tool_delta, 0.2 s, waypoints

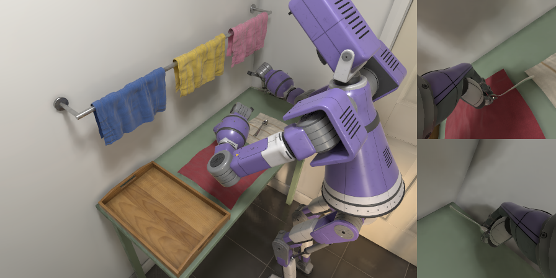R 313 918 1404, 2 100 4, 52 -5 85, 2, tips 16 38 123, 24 57 125, 6 53 125, -10 43 55. L 59 899 962, 11 99 -8, 80 -14 -58, 0, tips 15 -35 124, 23 -49 125, 6 -49 125, -10 -43 56. Base. Camera 972, -1 68 74, 100 2 0

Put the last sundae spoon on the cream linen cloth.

R498498496500500500498t500505499i500498499m500496498r500499500 L500500500t500494498i499504498m500504498r500500500
